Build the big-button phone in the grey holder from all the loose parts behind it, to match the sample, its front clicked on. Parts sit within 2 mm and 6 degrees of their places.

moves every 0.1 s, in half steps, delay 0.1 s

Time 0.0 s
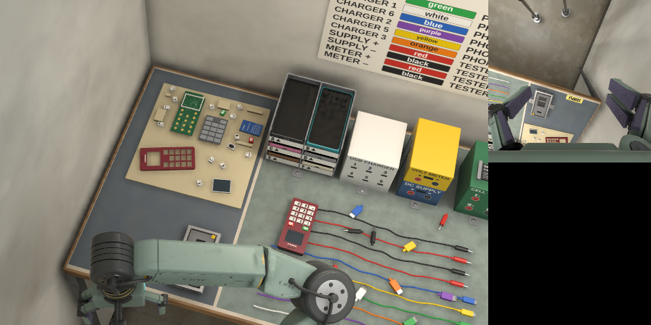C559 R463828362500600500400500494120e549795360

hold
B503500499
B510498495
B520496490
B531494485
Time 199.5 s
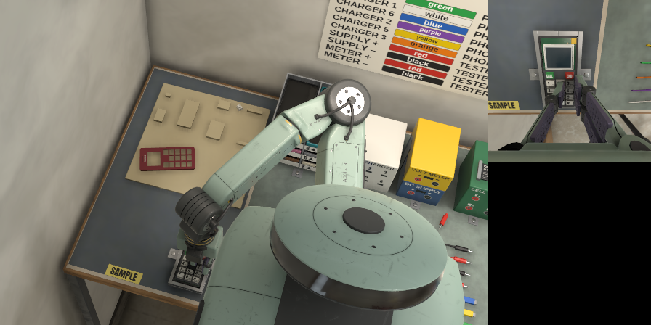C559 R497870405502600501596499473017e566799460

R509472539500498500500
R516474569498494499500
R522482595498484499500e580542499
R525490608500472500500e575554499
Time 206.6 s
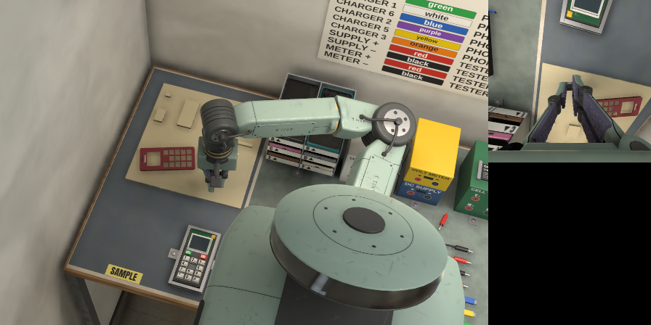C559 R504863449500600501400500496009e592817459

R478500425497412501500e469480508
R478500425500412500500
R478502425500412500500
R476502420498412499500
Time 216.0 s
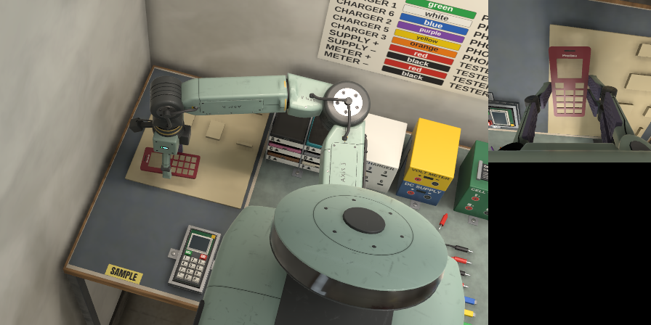C559 R478864463500600501523500597061e568803462

R524496415498588499500e518498496
R524498411498590499500e515496497
R524500411498588499500e512502499
R524500411498590499500e505498498
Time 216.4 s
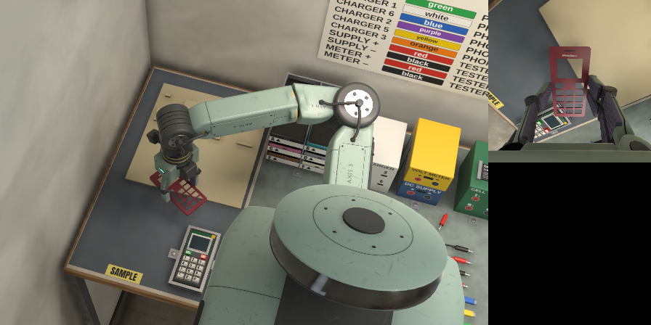C559 R483863445500600501577500564061e572803461

R524502411498590499500e502504501
R523502413498588499500e497498501
R523504413498586499500e489502503
R524508406498572499500e482502504
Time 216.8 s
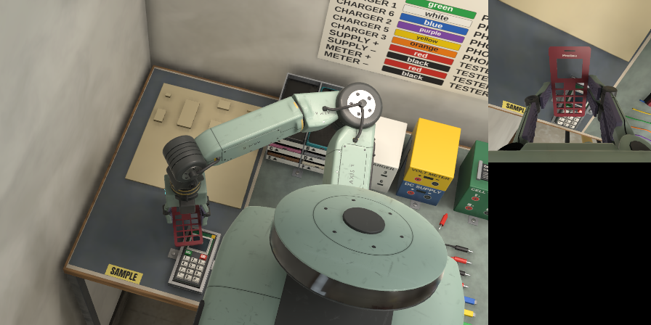C559 R489864427500600501600500505061e573802461

R524518406497552501500e479492501
R518528431499528502500e480492499
R511534461498510499500
R503528486
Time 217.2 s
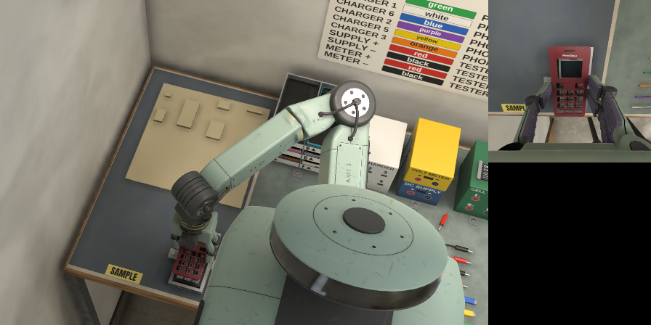C559 R493868411500600501596501473061e569800461

R499516497
R500506500
hold
R500500500
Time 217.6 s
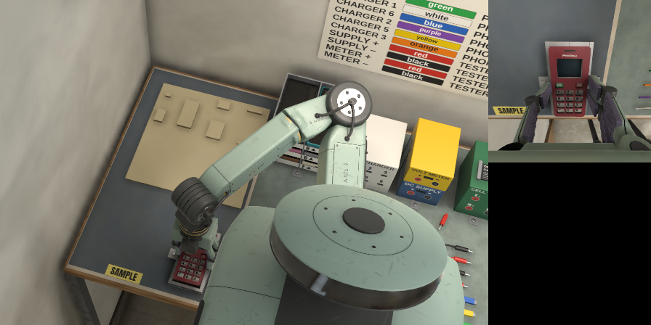C559 R494871410500600500596500473061e568802461

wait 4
R500502500
R500504500
R500506500
R500506500
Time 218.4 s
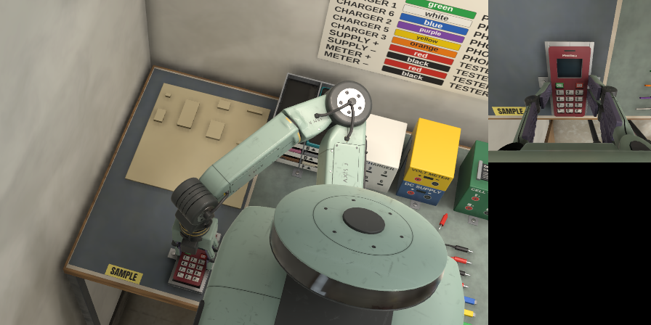C559 R494871410500600500596500473061e567802461

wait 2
R500506500
R500508500
R500512500
R500516500
R500518500
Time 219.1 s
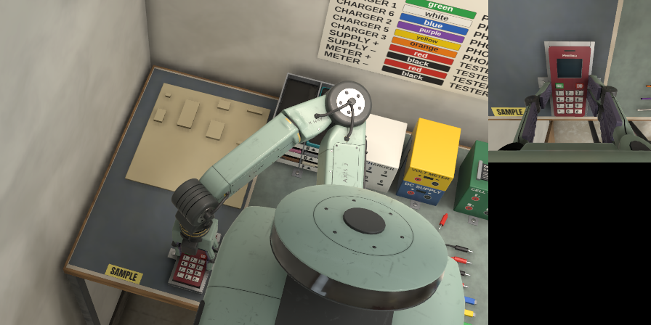C559 R494872410500600500596500473061e567802462

R500520500
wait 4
R502514501
R502510501
R502504501
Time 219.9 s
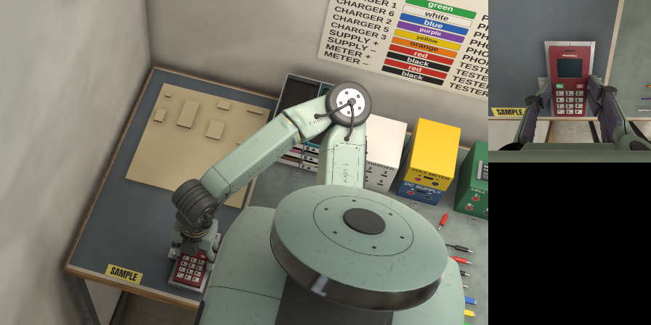C559 R493872410500600500596500473061e567802462

R500500500
R500496500
R500494500
hold
hold
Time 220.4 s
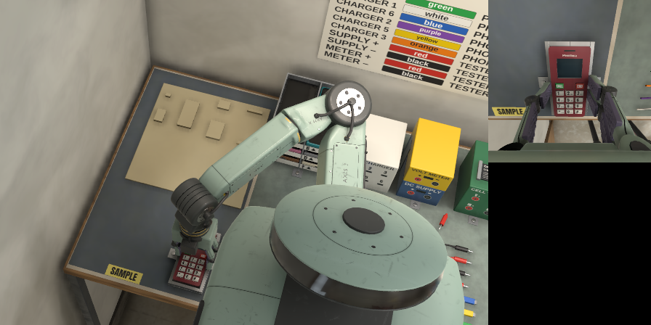C559 R493872410500600500596500473061e567802461

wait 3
R500502500
R500504500
R500504500
R500504500
hold
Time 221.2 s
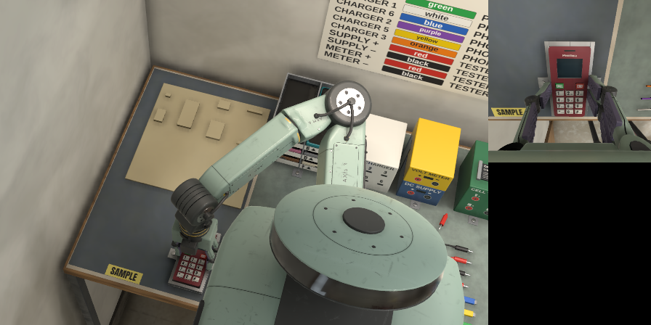C559 R493872410500600500596500473061e567802461

R500502500500500500510
R500502500500500500509
hold
hold
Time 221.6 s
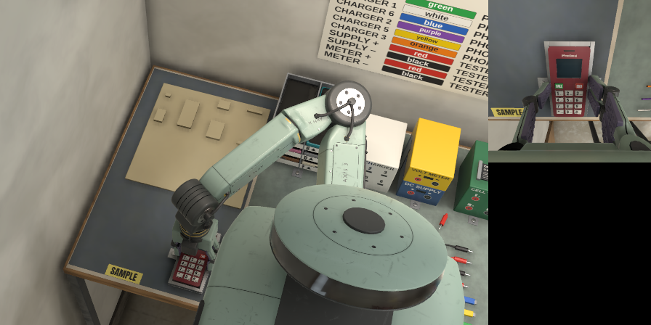C559 R494872410500600500596500473069e567802461

R500498500
R500490500
R500480500
R503464499
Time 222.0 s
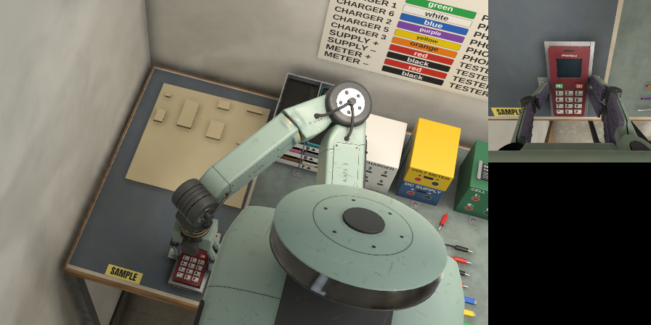C559 R493872410500600500596500473070e568802461

R503446499e508486493
R506432497e511484492
R513426493
R520426488
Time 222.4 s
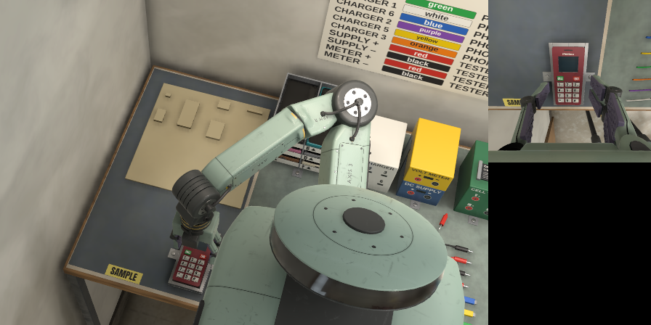C559 R494861410500600500596500473070e570799460

R525430486
R525446486
R519466490
R510484494
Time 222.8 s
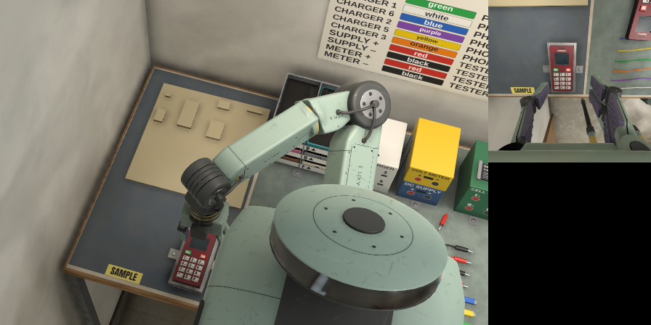C559 R499847407499600500596501473070e574793457

hold
hold
hold
hold
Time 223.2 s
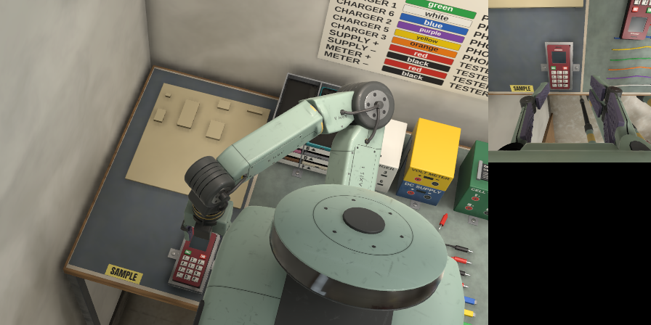C559 R500845406500600500596500473070e575793456

hold
hold
hold
hold
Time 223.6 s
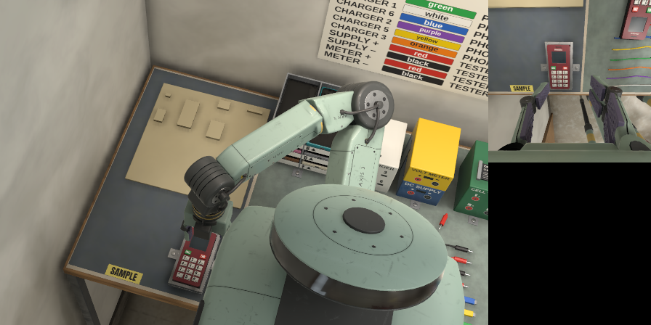C559 R500845406500600500596500473070e575793456

hold
hold
hold
hold
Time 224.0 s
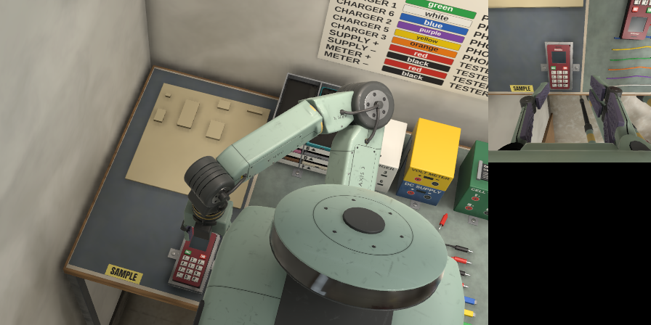C559 R500845406500600500596500473070e575793456

done
